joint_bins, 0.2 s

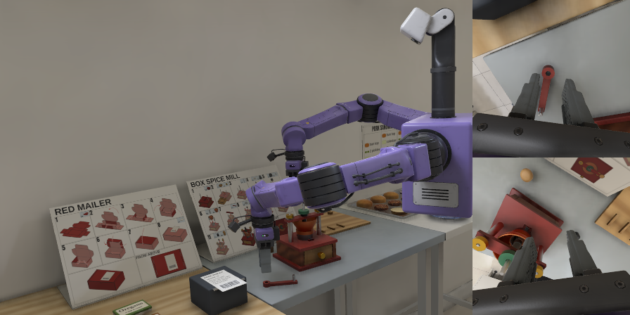R joints 112 11 66 81 89 90 19, 524 -1 204, 0 0 -100, 26 -96 0, 44. L joints 83 64 80 104 -71 -90 -76, 486 308 62, 0 0 -100, 60 -80 0, 34. Torso joints 829. Base. Camera -137 1360 568, 55 -82 -15, -84 -54 -7

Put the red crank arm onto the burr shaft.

123 148 117 144 123 113 129 119 128 127 128 126 129 128 127 92 128 128 128 128
